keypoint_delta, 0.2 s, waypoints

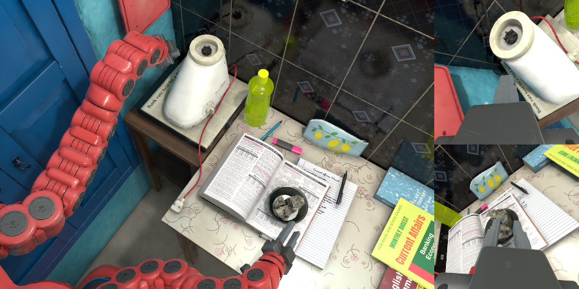R 213 1070 259, 50 52 69, 44 53 -72, 21. L -114 938 747, 25 78 58, 37 47 -80, 0. Camera 1250, 1 90 43, 100 -1 0

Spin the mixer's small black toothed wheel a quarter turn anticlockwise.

R500500500 L524516506523482512524473518
